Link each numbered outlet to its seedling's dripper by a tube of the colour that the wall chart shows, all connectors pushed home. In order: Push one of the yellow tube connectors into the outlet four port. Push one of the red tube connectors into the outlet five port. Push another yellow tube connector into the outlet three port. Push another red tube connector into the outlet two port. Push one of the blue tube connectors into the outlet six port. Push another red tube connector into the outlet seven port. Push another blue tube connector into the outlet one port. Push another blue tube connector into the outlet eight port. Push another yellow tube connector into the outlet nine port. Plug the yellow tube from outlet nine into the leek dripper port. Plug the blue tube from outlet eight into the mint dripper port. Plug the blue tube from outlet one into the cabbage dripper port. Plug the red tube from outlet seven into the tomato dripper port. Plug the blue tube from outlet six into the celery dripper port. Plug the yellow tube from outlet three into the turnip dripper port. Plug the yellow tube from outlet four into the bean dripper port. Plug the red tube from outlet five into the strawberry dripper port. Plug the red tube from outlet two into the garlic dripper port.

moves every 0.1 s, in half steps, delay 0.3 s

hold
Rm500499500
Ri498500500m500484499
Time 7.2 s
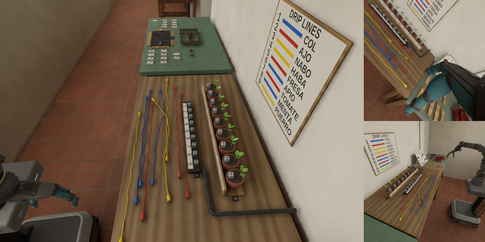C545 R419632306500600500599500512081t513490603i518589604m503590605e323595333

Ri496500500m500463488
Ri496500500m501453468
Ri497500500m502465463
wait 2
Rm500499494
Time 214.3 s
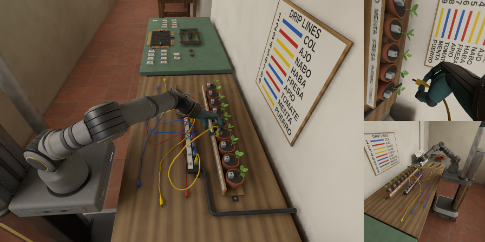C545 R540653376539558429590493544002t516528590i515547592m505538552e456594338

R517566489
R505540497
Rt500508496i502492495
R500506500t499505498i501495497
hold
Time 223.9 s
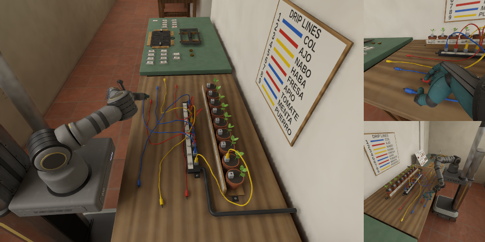C545 R442692491498567574600507497012t514522591i514557592m505537562e447627392

hold
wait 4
R502498496
hold
hold
hold
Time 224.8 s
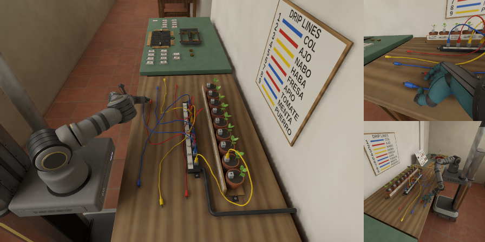C545 R442696492498567574600507497012t514522591i514557592m505537562e446629392

hold
R502504515
R503508531
R503516546501498502500
R502520548
R503524536
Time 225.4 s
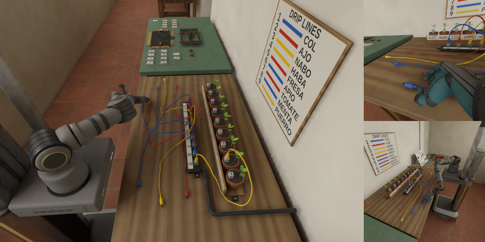C545 R443697494498567574600506497012t514522591i514557592m505537562e445630393

R503524519500498500500
R501516506
hold
R500504500
hold
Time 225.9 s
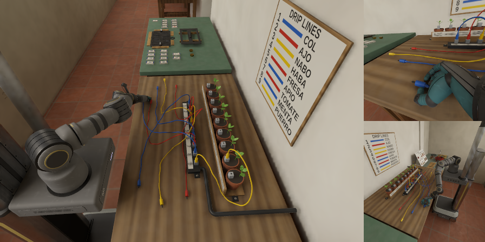C545 R443701501496567574600507499012t514522591i514557591m505537562e439634398

hold
Ri500500501
Rt500503500i500498501
R500502500t500505500i500496501
Ri500496501
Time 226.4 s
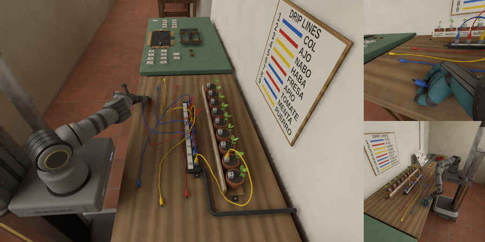C545 R443701501497567574600506499012t514522591i514557591m505537562e439634398

Ri500495501
Ri500495500
Rt500501500i500495500
Ri501495500
R499500498t500500499i500498499
